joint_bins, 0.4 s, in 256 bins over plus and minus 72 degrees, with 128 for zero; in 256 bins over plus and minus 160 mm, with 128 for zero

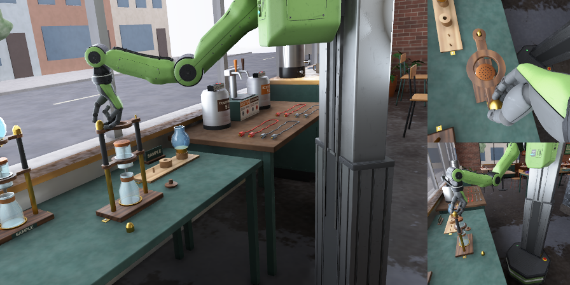R joints 43 8 66 -110 168, 629 -274 349, 58 -2 -81, -80 -15 -57, 22, tips 18 28 125, 24 63 125, 6 68 126, -10 43 56. Torso joints 884. Base. Camera 349 953 595, -7 -96 -28, -99 10 -7

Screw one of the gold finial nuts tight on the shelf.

128 128 127 128 128 94 127 122 128 128 135 128 128 131 128 128 126 132 128 128 128 128
